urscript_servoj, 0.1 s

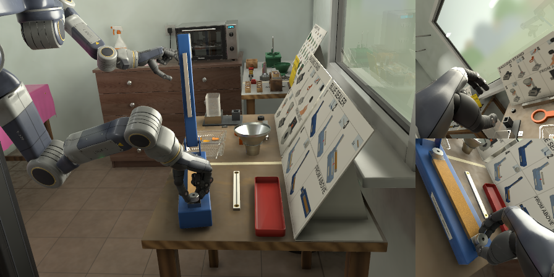R joints -33 22 54 97 12 -89 -54, 491 -191 84, -1 0 -100, 83 55 -1, 19, tips 14 31 124, 23 66 125, 6 64 125, -10 42 57, -22 41 51. L joints 93 98 -131 128 -37 -56 129, 452 379 273, 68 18 -71, -68 -18 -71, 48, tips 15 -15 124, 24 -78 125, 6 -79 125, -10 -40 66, -21 -39 59. Torso joints 636. Base. Camera 511 -1008 554, 3 93 -37, 100 -6 -7
servoj([-0.5757, 0.3898, 0.9454, 1.6940, 0.2066, -1.5508, -0.9443]) # right
rq_move(206) # right
set_thumb([0.014, 0.031, 0.124]) # right
set_index([0.023, 0.066, 0.125]) # right
set_middle([0.006, 0.064, 0.125]) # right
set_ring([-0.010, 0.042, 0.057]) # right
set_little([-0.022, 0.041, 0.051]) # right
servoj([1.6264, 1.7165, -2.2787, 2.2388, -0.6545, -0.9841, 2.2511]) # left
rq_move(127) # left
set_thumb([0.015, -0.015, 0.124]) # left
set_index([0.024, -0.078, 0.125]) # left
set_middle([0.006, -0.079, 0.125]) # left
set_ring([-0.010, -0.040, 0.066]) # left
set_little([-0.021, -0.039, 0.059]) # left
set_torso([0.636])
set_base([0.000, 0.000, 0.0000])

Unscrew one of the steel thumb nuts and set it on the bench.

servoj([-0.3654, 0.5298, 0.8453, 1.5059, 0.2597, -1.8021, -1.4037]) # right
rq_move(245) # right
set_thumb([0.015, 0.042, 0.121]) # right
set_index([0.023, 0.062, 0.124]) # right
set_middle([0.006, 0.058, 0.123]) # right
set_ring([-0.010, 0.042, 0.056]) # right
set_little([-0.021, 0.041, 0.052]) # right
servoj([1.6284, 1.7173, -2.2787, 2.2393, -0.6557, -0.9829, 2.2525]) # left
set_ring([-0.010, -0.041, 0.066]) # left
set_base([0.000, 0.000, 0.0001])
